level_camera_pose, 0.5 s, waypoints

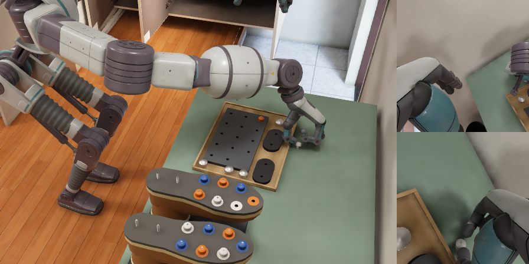R 307 1040 1037, -19 93 -32, 98 19 -1, 10, tips 24 37 133, 26 79 135, 9 55 93. L 187 706 1304, 0 100 0, -97 0 26, 119, tips 22 14 152, 30 -130 154, 6 -130 154. Base. Camera 1052, 0 69 73, 100 0 0
R577760509481593468598519499010t500500500i500500500m500500500 L547676576500600500403500526119t500500500i500500500m500500500 B500500500

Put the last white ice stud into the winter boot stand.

R577761509482593468598519499005t500502499i501495499 L547677576
